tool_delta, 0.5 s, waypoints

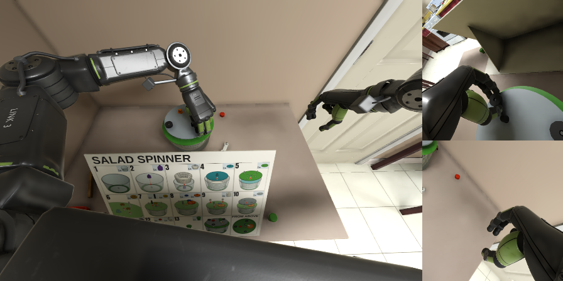R 328 364 315, 0 100 -1, -31 1 95, 33, tips 15 23 124, 24 71 125, 7 70 125, -10 40 66, -21 39 60. L -42 421 330, 1 100 0, -59 0 81, 18, tips 15 -29 124, 24 -63 125, 6 -61 124, -10 -41 57, -22 -41 51. Base. Head 9 56. Camera 561, 0 83 56, 100 0 0

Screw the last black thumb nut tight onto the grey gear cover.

R500500500499500499499t500500500m500500500r500500500l500500500 L499499501500501577486t501484495i499509497m500506497r500498499l500499500 B500500499
